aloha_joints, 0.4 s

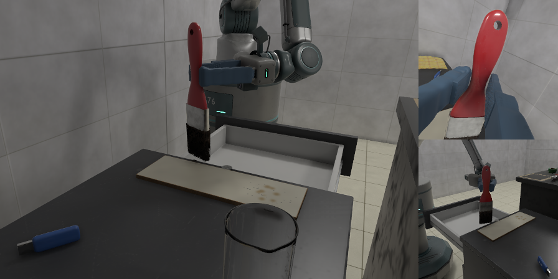R joints -46 51 102 80 -82 152, 620 269 186, 86 -51 -5, -51 -86 2, 27. Torso joints 19. Camera 1120 662 293, -76 -54 -36, -59 81 3
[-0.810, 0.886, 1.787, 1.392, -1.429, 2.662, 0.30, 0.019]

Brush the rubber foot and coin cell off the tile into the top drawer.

[-0.803, 0.891, 1.757, 1.452, -1.458, 2.629, 0.13, 0.019]
